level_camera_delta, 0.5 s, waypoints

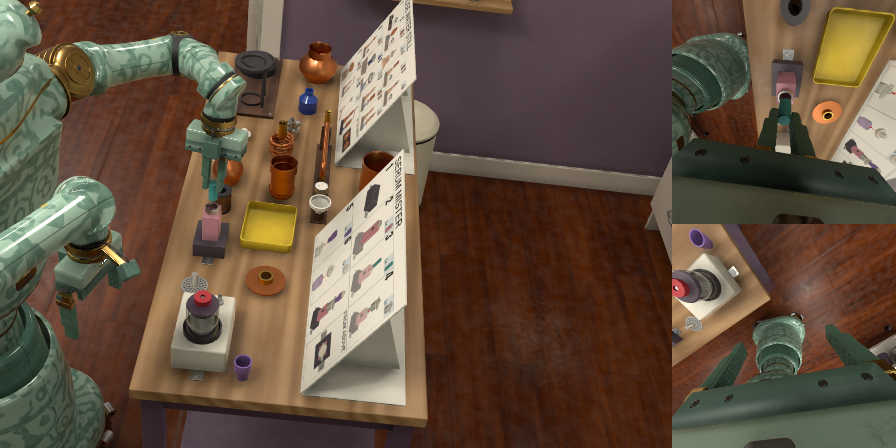R -266 1066 962, 0 100 0, -37 0 -93, 110. L -121 1139 1372, -4 98 -17, 98 1 -20, 17. Base. Camera 2066, 7 66 75, 99 -11 0

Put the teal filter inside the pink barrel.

R500500500 L500514500501500500484
